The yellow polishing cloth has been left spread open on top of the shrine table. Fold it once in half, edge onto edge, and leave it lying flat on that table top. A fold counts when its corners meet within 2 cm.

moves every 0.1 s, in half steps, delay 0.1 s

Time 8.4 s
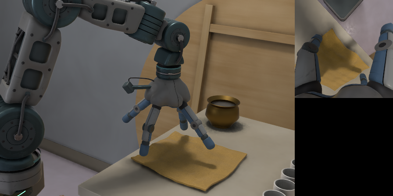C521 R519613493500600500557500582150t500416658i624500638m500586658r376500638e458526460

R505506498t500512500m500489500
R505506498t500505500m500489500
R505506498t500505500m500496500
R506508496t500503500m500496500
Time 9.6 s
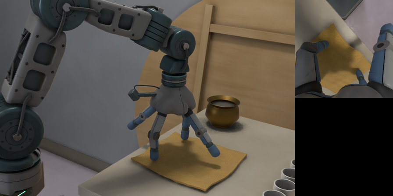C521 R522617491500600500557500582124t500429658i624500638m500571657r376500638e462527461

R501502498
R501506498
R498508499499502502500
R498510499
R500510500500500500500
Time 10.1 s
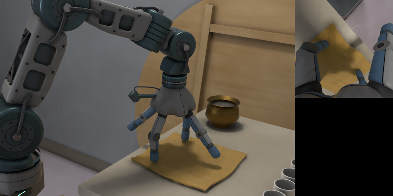C521 R522618491500600500558500582124t500429658i624500638m500571657r376500638e462527461

R501508498
R500500500
hold
hold
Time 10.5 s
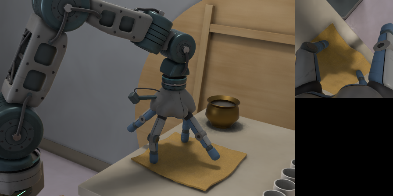C521 R522618491500600500558500582124t500428658i624500638m500572657r376500638e462527461

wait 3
Rm500500501
R497502501
R494502504t500500499
R488502508
R482502512t500501500m500498500
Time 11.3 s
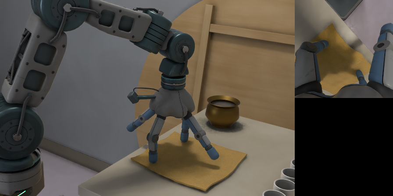C521 R521619492500600500558500582125t500428657i624500638m500572658r376500638e462527461

R478502517t500505501i498500502m500492500r502500502
R473502519i495500505m500493500r505500505
R472502521i494500505m500496500r506500505
R472502521t500503500m500498500
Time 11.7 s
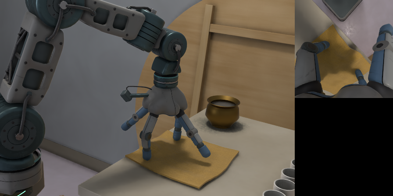C521 R516618496500600500558500582115t500433658i619500643m500567658r381500643e459526462

R474502520i498500501r502500501
R476504516i498500502r502500502
R482502512i499500500r501500500
R487502510i501500499m500499500r499500499
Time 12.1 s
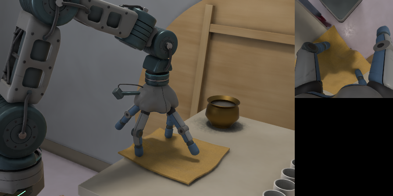C521 R511618499500600500558500582113t500434658i618500644m500566658r382500644e456525462

R491502507i502500498r498500498
Ri504500497r496500497
hold
Ri503500497r497500497
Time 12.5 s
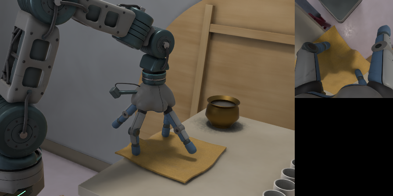C521 R511618499500600500558500582113t500434658i621500641m500566658r379500641e456525462

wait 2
Rt500499500m500501500
Rt500489502i501500499m500511502r499500499
Rt500481502i502500498m500522501r498500498
Rt500479501m500525500
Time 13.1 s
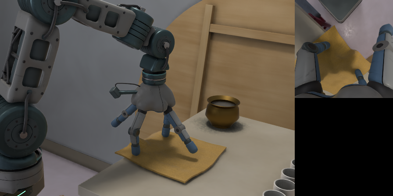C521 R510618499500600500558500582132t500424660i623500639m500575659r377500639e456525462

Rt500480497m500522497
Rt500482496m500517496
Rt500486495m500512496
hold
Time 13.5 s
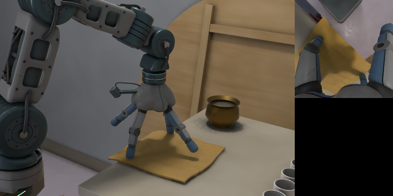C521 R510619499500600500558500582160t500404657i624500638m500596657r376500638e456525462

Rm500503498
R500502500t500504502m500499500
Rt500506502m500496501
R500502500t500506502m500494502
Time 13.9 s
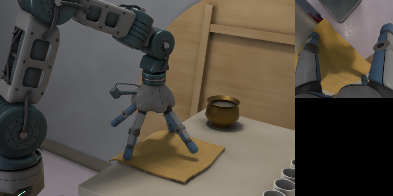C521 R510619499500600500558500582160t500401656i624500638m500600655r376500638e456525462

R500504500t500505501m500494502
Rt500504501m500494502
R500502500t500504502
Rt500504502m500494503
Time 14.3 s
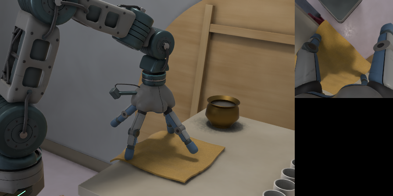C521 R511619499500600500558500582160t500406657i624500638m500595657r376500638e456525462

R500504500t500504502
hold
Rm500495502
R500504500
Rm500494502
hold
R501504498
hold
Rm500496502
R500496500t500503501
R497486501
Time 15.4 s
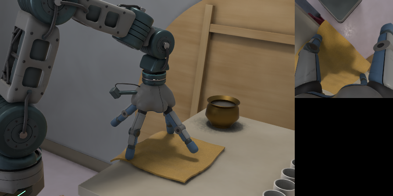C521 R511618500500600500558500582160t500409658i624500638m500591659r376500638e456525462

R497476501m500497501
R497470501t500498499m500501499
R497474501m500503498
Rm500504498
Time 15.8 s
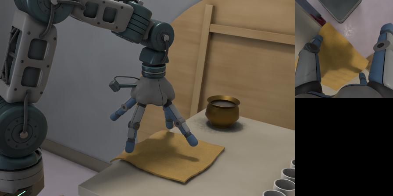C521 R510613500500600500558500582160t500407658i624500638m500591658r376500638e454524461

Rt500499500m500503499
R500500500
hold
R497498501502506496500t500511500m500488500
R495492502502518490500t500512500
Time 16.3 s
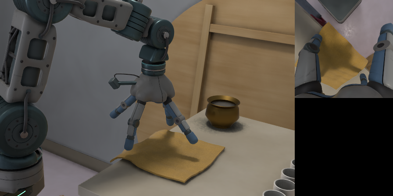C521 R510613500501600500559499581160t500410658i624500638m500591658r376500638e453524461

R493488501502530484500t500511500m500489500
R490490502503534482500t500510499m500489499
R490494502503534482500t500511500m500489500
R490494502502534484500t500511500m500489500
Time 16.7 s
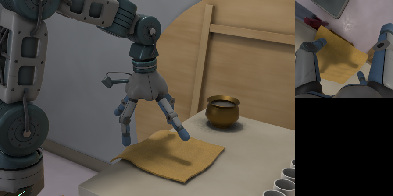C521 R509611500513599501575489565131t500426658i624500638m500575657r376500638e446522458

R490494502502534484500t500512500m500488500
R490494502502532484500t500511500m500488500
R490494502502532484500t500511500m500488500
R490496504502532484500t500511500m500488500
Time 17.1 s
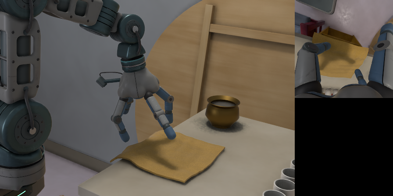C521 R507609501527596498588477541100t500441658i624500638m500560658r376500638e441521457

R490498502503534482500t500512500m500488500
R490498502503534482500t500510500m500489500
R492498503502534484500t500506499i499500501m500491499r501500501
R492500503502534484500t500503500i500500499m500497500r500500499
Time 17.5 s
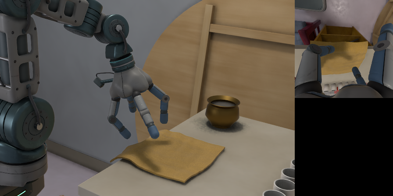C521 R505609501536593493592466521078t500452658i624500638m500549657r376500638e439521457

R492502503501532483500t500506499i499500500m500492499r501500500
R490502502501532483500t500501500i501500499m500499500r499500499
R490504504502534484500t500499500
R491504505503534482500
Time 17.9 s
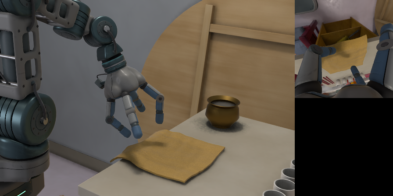C521 R504609502545588485589454497072t500455657i624500638m500545657r376500638e439521462

R491504505503534482500
R491506505502532484500
R491508505502532484500
R492508503502534484500
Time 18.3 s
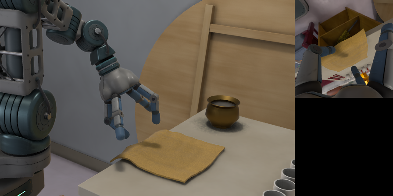C521 R502610503551582474577443472074t500453657i625500638m500546657r375500638e439521470

R492506503502534484500
R492506503501534483500
R492506503502528486500
hold
